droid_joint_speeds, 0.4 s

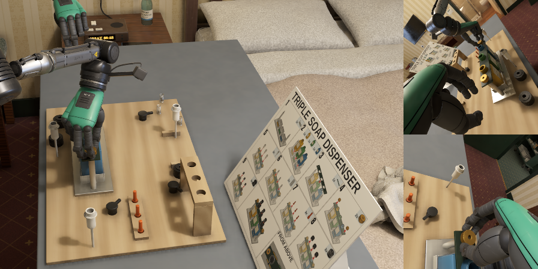R joints 135 9 -124 77 125 -110 173, 502 -97 129, 0 0 -100, -50 -87 0, 18, tips 15 30 124, 24 61 125, 6 63 126, -10 43 56, -22 42 51. L joints 136 82 -110 100 143 -73 -66, 476 278 204, 13 -28 -95, -15 94 -30, 28, tips 15 -25 124, 24 -68 125, 7 -68 125, -10 -40 66, -21 -39 60. Torso joints 168. Base. Camera 483 -1174 902, 20 80 -56, 98 -22 4

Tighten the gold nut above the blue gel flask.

[0.00, 0.00, 0.00, 0.00, 0.00, 0.00, 0.00, 0.72, -0.005, -0.035, 0.007, 0.003, 0.028, 0.004, 0.000, 0.030, 0.008, 0.001, -0.005, 0.003, 0.000, 0.000, 0.000, 0.00, 0.00, 0.00, 0.00, 0.00, 0.00, 0.00, 0.71, 0.000, 0.000, 0.000, 0.000, 0.000, 0.000, 0.000, 0.000, 0.000, 0.000, 0.000, 0.000, 0.000, 0.000, 0.000, 0.000, 0.000, 0.000, 0.000]
